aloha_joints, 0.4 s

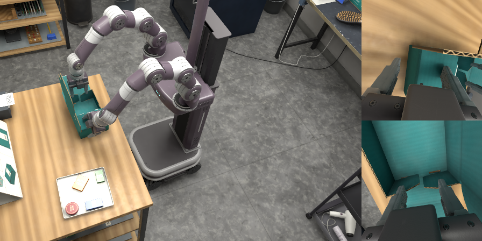R joints -9 34 18 84 0 42 -80, 508 -117 881, 3 0 -100, 100 -1 3, 62. L joints 4 24 32 85 56 35 -47, 537 119 906, 30 -45 -84, -3 -88 47, 79. Torso joints 652. Base. Camera 769 1115 2400, -36 -47 -81, -88 45 13
[0.076, 0.418, 0.556, 1.486, 0.970, 0.614, -0.822, 0.85, -0.161, 0.595, 0.321, 1.464, -0.005, 0.733, -1.393, 0.66, 0.652, 0.000, 0.000, 0.000]

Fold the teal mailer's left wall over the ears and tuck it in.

[0.037, 0.454, 0.576, 1.469, 0.992, 0.560, -0.836, 0.59, -0.160, 0.607, 0.334, 1.468, -0.003, 0.705, -1.392, 0.67, 0.652, 0.000, 0.000, 0.000]
